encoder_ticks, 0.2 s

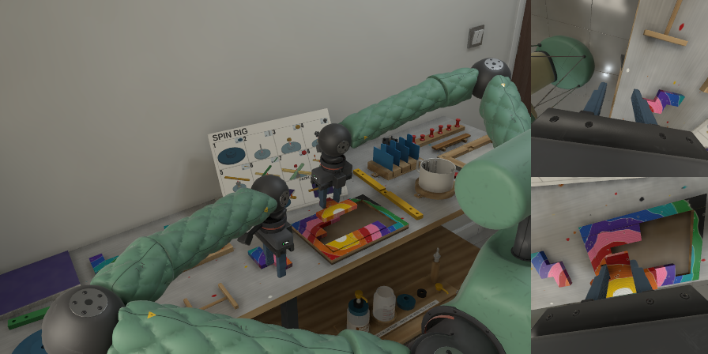R joints 122 46 -111 124 -78 80 -94, 635 -151 118, 12 -3 -99, -21 -98 0, 38. L joints 120 49 -107 132 -72 82 -24, 549 149 112, 0 0 -100, 98 -21 0, 45. Torso joints 471. Base. Camera -146 741 889, 66 -56 -50, -67 -74 -7
3437,2568,781,3459,1164,2955,975,38,3415,2607,830,3547,1231,2982,1779,45,471,0,0,2048

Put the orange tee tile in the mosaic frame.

3412,2567,762,3471,1127,2929,990,28,3415,2607,830,3547,1231,2981,1779,44,471,0,0,2048
